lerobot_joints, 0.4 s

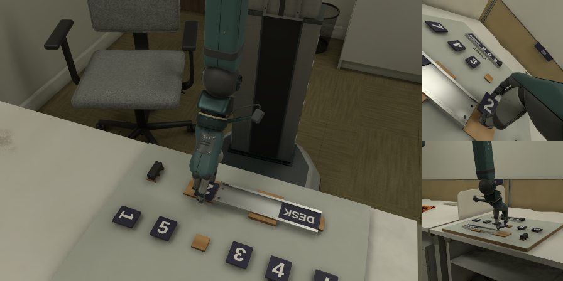R joints 4 78 95 -30 -1, 596 -24 59, 1 -2 -100, 100 -5 1, 27, tips 15 18 124, 15 76 125, 6 44 65. Torso joints 847. Camera 1059 136 689, -68 -22 -70, -31 95 0
{"j1.pos": 4.1, "j2.pos": 78.2, "j3.pos": 94.7, "j4.pos": -30.4, "j5.pos": -1.5, "grip.pos": 28, "thumb_x.pos": 14.9, "thumb_y.pos": 17.7, "thumb_z.pos": 124.2, "index_x.pos": 14.7, "index_y.pos": 75.6, "index_z.pos": 125.2, "middle_x.pos": 6.3, "middle_y.pos": 43.8, "middle_z.pos": 65.4, "t1.pos": 846.8}

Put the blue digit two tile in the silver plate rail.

{"j1.pos": 4.5, "j2.pos": 80.5, "j3.pos": 95.9, "j4.pos": -33.5, "j5.pos": -2.1, "grip.pos": 13, "thumb_x.pos": 15.1, "thumb_y.pos": 24.4, "thumb_z.pos": 123.5, "index_x.pos": 15.3, "index_y.pos": 69.3, "index_z.pos": 124.5, "middle_x.pos": 6.2, "middle_y.pos": 43.8, "middle_z.pos": 65.3, "t1.pos": 846.8}
